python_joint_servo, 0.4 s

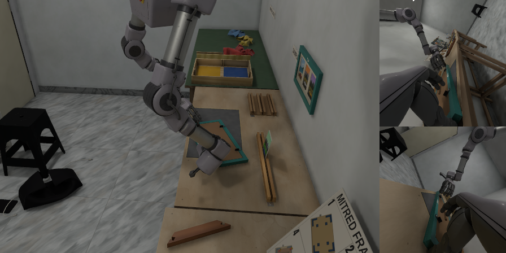R joints -31 8 77 99 -57 -160, 134 -122 32, 52 34 -79, 1 92 40, 76, tips 13 -2 124, 24 89 125, 5 90 125, -15 90 122, -37 89 109. L joints -20 12 72 89 -72 -155, 174 150 32, 40 -47 -79, 26 88 -39, 77, tips 14 2 124, 24 -90 125, 5 -89 125, -15 -89 122, -37 -89 109. Torso joints 719. Base. Camera -372 -1070 849, 34 78 -53, 92 -40 0
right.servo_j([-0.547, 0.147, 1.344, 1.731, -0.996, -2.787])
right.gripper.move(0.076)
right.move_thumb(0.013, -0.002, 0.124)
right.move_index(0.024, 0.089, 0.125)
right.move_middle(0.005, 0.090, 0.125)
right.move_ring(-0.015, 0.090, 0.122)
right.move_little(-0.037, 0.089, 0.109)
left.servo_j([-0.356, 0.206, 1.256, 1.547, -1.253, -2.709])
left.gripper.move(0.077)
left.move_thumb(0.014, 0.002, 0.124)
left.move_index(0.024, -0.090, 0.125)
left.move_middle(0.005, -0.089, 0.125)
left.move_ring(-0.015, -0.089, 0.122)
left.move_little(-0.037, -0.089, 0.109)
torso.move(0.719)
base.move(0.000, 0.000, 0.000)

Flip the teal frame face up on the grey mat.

right.servo_j([-0.558, 0.144, 1.390, 1.692, -0.999, -2.708])
right.gripper.move(0.061)
right.move_thumb(0.018, 0.016, 0.125)
right.move_index(0.024, 0.089, 0.126)
right.move_middle(0.005, 0.089, 0.125)
right.move_little(-0.037, 0.090, 0.109)
left.servo_j([-0.359, 0.201, 1.288, 1.525, -1.270, -2.647])
left.gripper.move(0.061)
left.move_thumb(0.017, -0.017, 0.124)
left.move_index(0.024, -0.089, 0.125)
